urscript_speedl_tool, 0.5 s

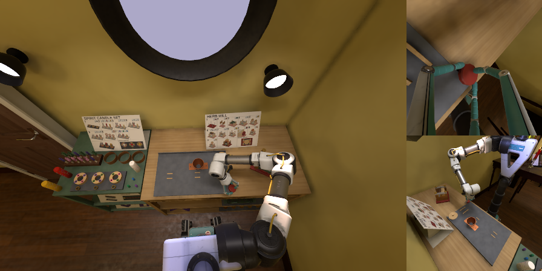R 212 1155 310, 48 87 -12, 32 -30 -90, 36, tips 0 -34 200, 3 1 198, -31 19 200. Base. Camera 1187, 0 84 54, 100 0 0

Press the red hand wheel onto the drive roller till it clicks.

speedl(in_tool([0.061, 0.002, -0.063, 0.00, 0.09, -0.25]), a=5)
rq_move(224)
set_thumb([0.000, 0.000, 0.000])
set_index([0.000, 0.000, 0.000])
set_middle([0.000, 0.000, 0.000])
set_base([0.000, 0.000, 0.000])
